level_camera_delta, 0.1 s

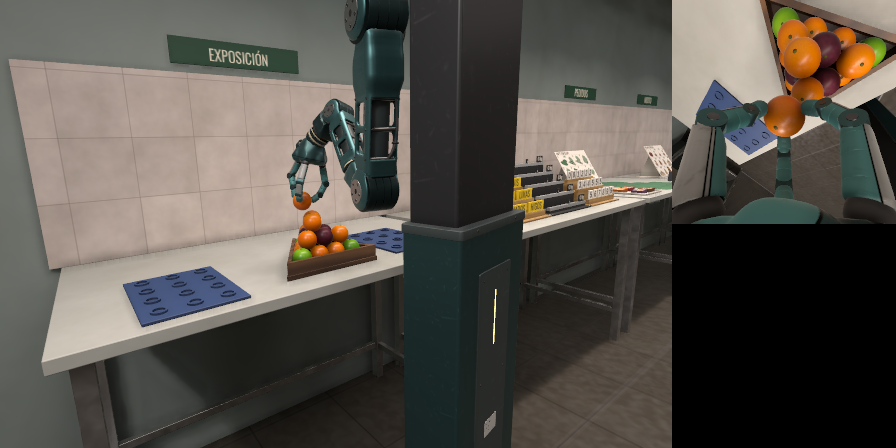R -98 116 1040, -24 97 1, 74 19 -64, 46, tips 0 -30 152, 27 16 152, -27 16 152. Base. Camera 323, -1 19 98, 100 4 0

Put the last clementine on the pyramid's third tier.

R544500518497517502485t500507498i488493495m511495496 B500500500
